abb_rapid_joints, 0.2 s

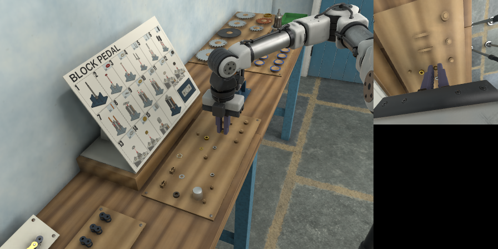R joints 73 89 -97 125 85 -85 141, 626 -77 40, 0 -1 -100, -100 -2 0, 11. Torso joints 688. Camera 354 623 643, 39 -69 -61, -89 -45 -7
MoveAbsJ [73.5,89.0,-97.5,124.8,84.6,-84.7,140.8], vmax, fine, tool0;
g_MoveTo 10.5;
Set_torso [687.9];

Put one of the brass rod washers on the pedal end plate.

MoveAbsJ [76.6,91.2,-92.9,122.9,89.1,-87.2,135.4], vmax, fine, tool0;
g_MoveTo 8.0;
